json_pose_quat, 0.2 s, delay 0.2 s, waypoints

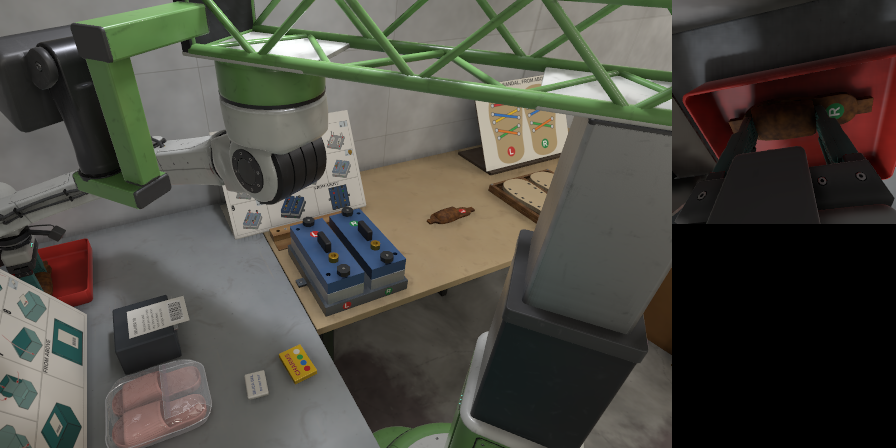R 969 100 2, 0 0 -100, 77 -64 0, 71. Base. Camera 16 479 717, 34 -74 -58, -91 -42 1
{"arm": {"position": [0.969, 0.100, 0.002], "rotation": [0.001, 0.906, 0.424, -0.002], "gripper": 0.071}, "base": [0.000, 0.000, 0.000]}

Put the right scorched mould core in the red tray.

{"arm": {"position": [0.968, 0.101, -0.001], "gripper": 0.061}}
